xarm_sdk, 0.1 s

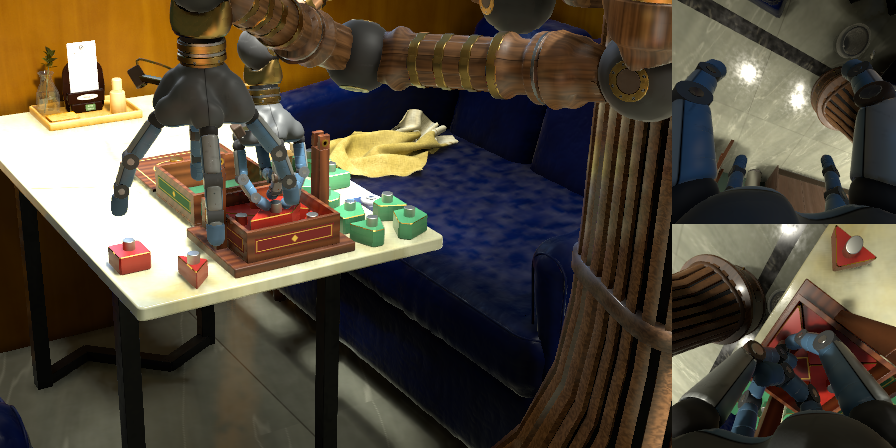R 476 -382 118, -5 26 -97, 14 -95 -26, 0, tips 0 12 160, 17 0 177, 0 -25 113, -20 0 179. L 652 184 358, 0 0 -100, 0 -100 0, 195, tips 0 110 179, 110 0 179, 0 -110 179, -110 0 179. Base. Camera 773 1525 895, -20 -90 -39, -98 20 2
right.set_servo_cartesian([475.9, -381.6, 118.3, -164.8, 0.7, 8.6])
right.set_gripper_position(0)
right.move_thumb(0.0, 12.0, 159.5)
right.move_index(16.6, -0.3, 177.5)
right.move_middle(0.0, -25.0, 113.1)
right.move_ring(-20.3, 0.1, 178.9)
left.set_servo_cartesian([652.2, 184.0, 357.8, -179.9, 0.1, 0.0])
left.set_gripper_position(850)
left.move_thumb(0.0, 109.7, 178.9)
left.move_index(109.8, 0.0, 178.8)
left.move_middle(0.0, -109.8, 178.8)
left.move_ring(-109.8, 0.0, 178.8)
base.move(0.0, 0.0, 0.0)

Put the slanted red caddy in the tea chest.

right.set_servo_cartesian([475.4, -381.3, 94.9, -165.2, 0.3, 8.6])
right.move_thumb(0.0, 13.5, 158.2)
right.move_index(5.4, -0.1, 171.5)
right.move_middle(0.0, -26.3, 114.1)
right.move_ring(-8.8, 0.1, 173.1)
left.set_servo_cartesian([652.1, 184.0, 357.9, -179.9, 0.2, 0.0])
